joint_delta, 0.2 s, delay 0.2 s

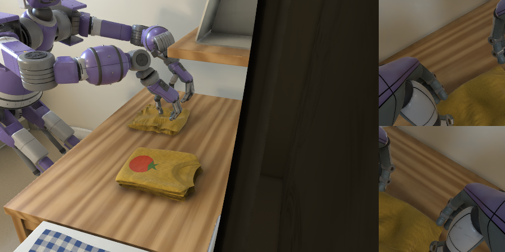R joints 119 33 -89 85 69 -62 55, 637 -72 86, -13 17 -98, 99 10 -11, 27, tips 15 27 124, 21 68 125, 4 70 125, -13 70 121. L joints 109 31 -72 86 59 -73 54, 634 65 85, -12 -17 -98, -99 6 12, 26, tips 15 -27 124, 21 -67 125, 4 -69 125, -13 -70 122. Torso joints 324. Base. Camera 995 -1010 592, -24 84 -49, 96 29 3

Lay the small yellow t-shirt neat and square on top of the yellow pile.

R496466506426515507455503t500497501i500502501m500500501r500500500 L511473492433512521466504t500503501i500498501m500500500r500499500 B500500500
